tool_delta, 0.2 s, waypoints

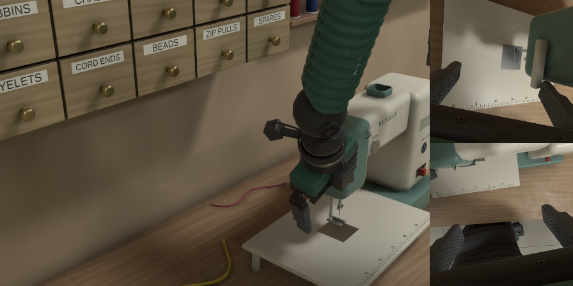R 389 266 938, 0 100 0, 61 0 79, 110. L 178 494 834, 17 84 52, 68 -48 55, 110. Camera 1446, -1 42 91, 100 2 0

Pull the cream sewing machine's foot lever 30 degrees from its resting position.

R500500500500500500500 L497495509500500500500
